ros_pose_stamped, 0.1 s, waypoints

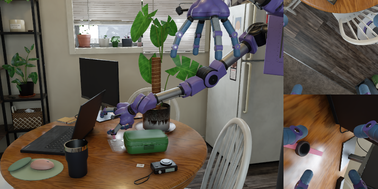R 746 -681 837, 20 -82 -54, -60 -54 59, 119, tips 0 -70 179, 69 0 179, 0 69 179, -69 0 179. L 723 -45 1252, 0 -1 -100, -50 -86 0, 195, tips 0 110 179, 110 0 179, 0 -110 179, -110 0 179. Camera 1389 515 1299, -56 -80 -22, -81 58 -1
right_pose: {position: {x: 0.7463, y: -0.6812, z: 0.8368}, orientation: {x: 0.844, y: -0.239, z: 0.239, w: 0.416}}
right_gripper: {position: 0.1194}
right_thumb: {thumb_x: 0.0000, thumb_y: -0.0698, thumb_z: 0.1789}
right_index: {index_x: 0.0694, index_y: -0.0001, index_z: 0.1787}
right_middle: {middle_x: 0.0001, middle_y: 0.0693, middle_z: 0.1787}
right_ring: {ring_x: -0.0693, ring_y: -0.0001, ring_z: 0.1787}
left_pose: {position: {x: 0.7235, y: -0.0450, z: 1.2520}, orientation: {x: 0.966, y: -0.260, z: 0.003, w: 0.003}}
left_gripper: {position: 0.1954}
left_thumb: {thumb_x: 0.0000, thumb_y: 0.1098, thumb_z: 0.1788}
left_index: {index_x: 0.1099, index_y: 0.0000, index_z: 0.1788}
left_middle: {middle_x: 0.0000, middle_y: -0.1099, middle_z: 0.1788}
left_ring: {ring_x: -0.1099, ring_y: 0.0000, ring_z: 0.1788}

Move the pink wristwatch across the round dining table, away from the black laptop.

right_pose: {position: {x: 0.7462, y: -0.6815, z: 0.8361}, orientation: {x: 0.844, y: -0.238, z: 0.239, w: 0.416}}
right_gripper: {position: 0.1136}
right_thumb: {thumb_x: 0.0000, thumb_y: -0.0633, thumb_z: 0.1789}
right_index: {index_x: 0.0629, index_y: -0.0001, index_z: 0.1787}
right_middle: {middle_x: 0.0001, middle_y: 0.0628, middle_z: 0.1787}
right_ring: {ring_x: -0.0628, ring_y: -0.0001, ring_z: 0.1787}
